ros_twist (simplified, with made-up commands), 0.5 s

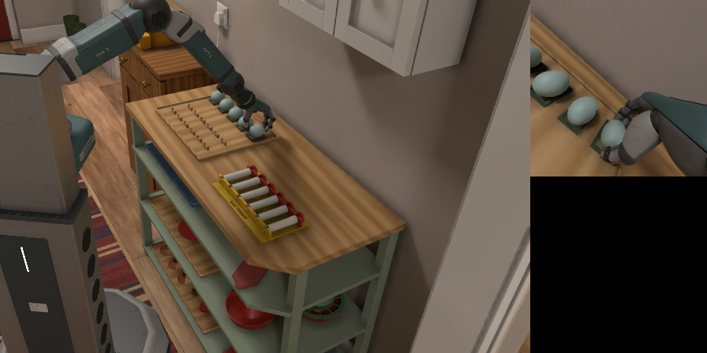R 505 -511 37, 4 3 -100, 59 -81 0, 51, tips 15 14 124, 21 80 125, 4 80 125. Base. Camera -1063 -580 976, 81 1 -59, 6 -100 6

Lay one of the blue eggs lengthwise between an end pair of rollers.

twist: {linear: {x: -0.081, y: -0.016, z: 0.138}, angular: {x: -0.09, y: 0.05, z: 0.01}}
gripper: {position: 0.036}
thumb: {thumb_x: 0.000, thumb_y: 0.000, thumb_z: 0.000}
index: {index_x: 0.000, index_y: 0.000, index_z: 0.000}
middle: {middle_x: 0.000, middle_y: 0.000, middle_z: 0.000}
cmd_vel: {linear: {x: 0.000, y: 0.000}, angular: {z: 0.000}}
